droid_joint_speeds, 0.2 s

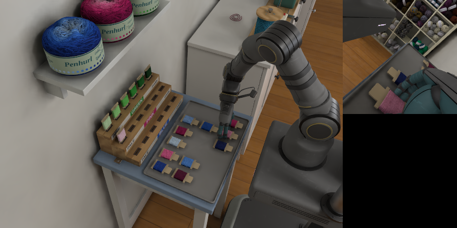R joints -7 32 -35 126 -126 -69 26, 313 -27 17, -12 4 -99, 2 100 3, 31, tips 13 17 104, 18 60 105, 3 61 105. Torso joints 541. Base. Camera 184 726 922, 28 -61 -74, -91 -42 0

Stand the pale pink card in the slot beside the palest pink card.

[-0.02, -0.32, -0.06, 0.23, 0.05, 0.14, -0.20, 0.82, 0.000, 0.015, -0.005, -0.005, -0.011, -0.006, 0.000, -0.010, -0.006, 0.000, 0.000, 0.000, 0.00]
